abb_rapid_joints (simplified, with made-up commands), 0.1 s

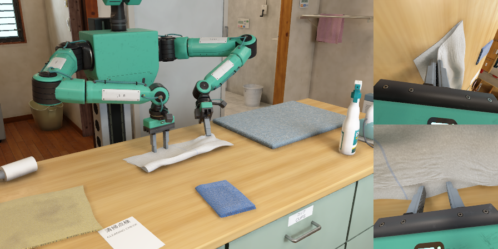R joints 84 29 -94 100 83 -84 67, 568 -83 14, 1 0 -100, 7 -100 0, 42. L joints 96 47 -121 125 -153 48 -7, 575 142 21, 64 -30 -71, 64 -31 71, 2. Torso joints 595. Camera 1638 -672 543, -78 52 -34, 56 83 0
T_ROB_R: MoveAbsJ [83.7,29.0,-94.0,100.0,82.6,-83.8,67.4], v10, fine, tool0;
T_ROB_R: g_MoveTo 42.0;
T_ROB_L: MoveAbsJ [95.9,46.9,-120.8,124.5,-152.8,48.2,-7.3], v10, fine, tool0;
T_ROB_L: g_MoveTo 2.0;
Set_torso [595.0];

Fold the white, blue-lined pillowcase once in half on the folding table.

T_ROB_R: MoveAbsJ [83.3,28.9,-94.3,99.7,82.2,-83.4,67.2], v20, fine, tool0;
T_ROB_R: g_MoveTo 42.1;
T_ROB_L: MoveAbsJ [94.4,51.6,-119.4,124.1,-149.4,39.8,-20.1], v200, fine, tool0;
T_ROB_L: g_MoveTo 3.6;
Set_torso [597.5];
